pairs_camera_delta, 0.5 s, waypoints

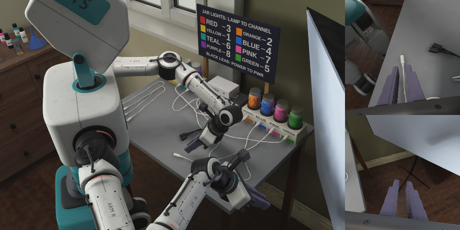R 260 250 1012, 69 44 58, 27 59 -76, 17. L 66 124 1354, -50 47 73, 44 -59 68, 17. Base. Camera 1801, -9 -78 -62

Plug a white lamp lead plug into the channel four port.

R: position x=+0 y=+0 z=+0 | L: position x=-43 y=+32 z=+58 rotation rx=+0.3 ry=+1.3 rz=+0.7 grip=+9 | base forward=+0 left=+0 turn_left=+0.0
